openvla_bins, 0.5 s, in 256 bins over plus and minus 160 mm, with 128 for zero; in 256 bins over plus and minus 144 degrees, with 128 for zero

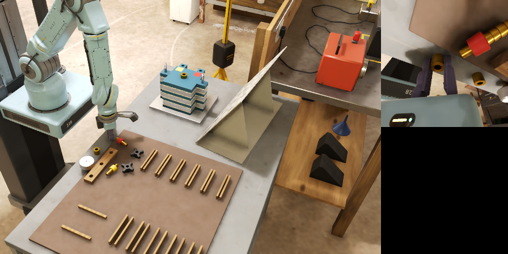R -296 34 1370, -4 75 66, 36 63 -69, 20. Base. Camera 962, 4 -75 -66

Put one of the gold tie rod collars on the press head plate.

129 115 117 128 128 128 0 128 128 128
